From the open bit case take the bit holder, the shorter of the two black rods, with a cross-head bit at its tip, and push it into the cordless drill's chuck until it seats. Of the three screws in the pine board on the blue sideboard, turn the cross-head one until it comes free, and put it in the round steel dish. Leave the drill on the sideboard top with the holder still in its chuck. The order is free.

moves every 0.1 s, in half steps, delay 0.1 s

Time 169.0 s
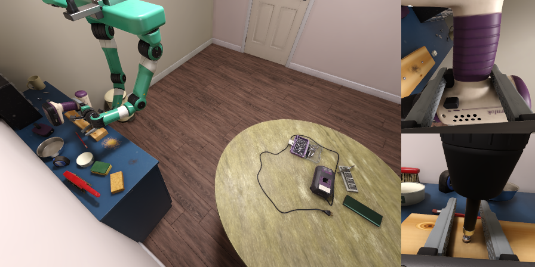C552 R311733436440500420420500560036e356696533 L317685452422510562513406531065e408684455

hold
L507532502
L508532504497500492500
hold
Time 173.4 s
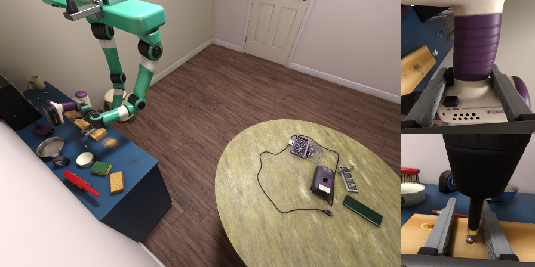C552 R311733435440500420420500560036e356696532 L318685451423510563512406531064e408684454

hold
hold
hold
hold
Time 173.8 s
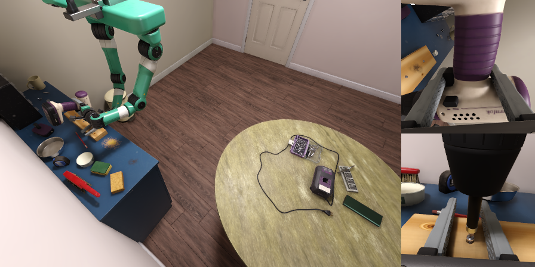C552 R311733435440500420420500560036e356696532 L318685451423510563512406531064e408684454

hold
hold
hold
hold
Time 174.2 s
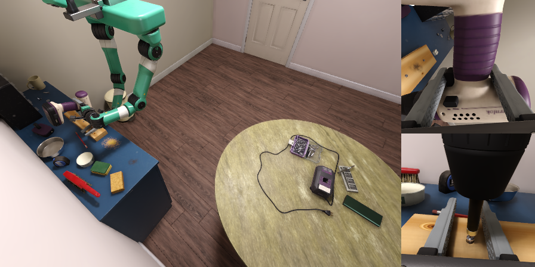C552 R311733436440500420420500560036e356696532 L318685451423510562512406531065e408684455

hold
hold
hold
hold
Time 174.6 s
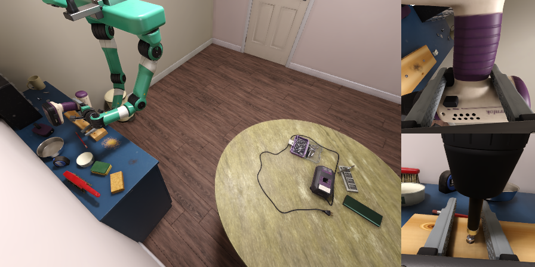C552 R311733435440500420420500560036e356696532 L318685452423510563512406531065e408684454

hold
hold
hold
hold
